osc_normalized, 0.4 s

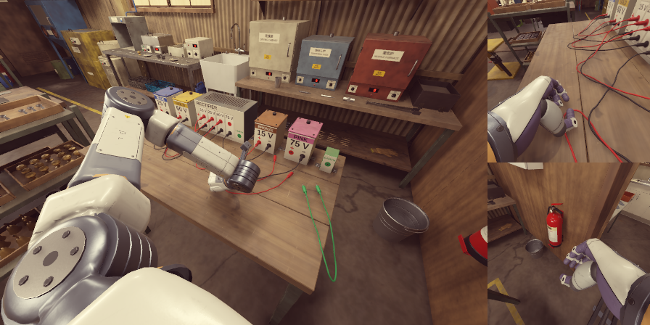R 525 -289 303, 42 28 -86, 55 -84 0, 22, tips 15 29 124, 21 65 126, 4 65 125, -12 66 122, -28 68 109. L 442 405 30, 46 21 -86, 43 -90 1, 8, tips 18 -30 106, 18 -64 108, 7 -43 74, -10 -40 66, -22 -39 60. Base. Head 39 41. Camera 115 53 543, 59 47 -66, 62 -78 0

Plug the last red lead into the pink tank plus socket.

[0.000, 0.000, 0.000, 0.000, 0.000, 0.000, 0.55, 0.000, 0.000, 0.000, 0.000, 0.000, 0.000, 0.000, 0.000, 0.000, 0.000, 0.000, 0.000, 0.000, 0.000, 0.000, -0.008, 0.001, -0.156, 0.003, -0.002, 0.007, 0.83, 0.000, 0.000, 0.000, 0.000, 0.000, 0.000, 0.000, 0.000, 0.000, 0.000, 0.000, 0.000, 0.000, 0.000, 0.000, 0.000, 0.000, 0.000, 0.000, 0.000]
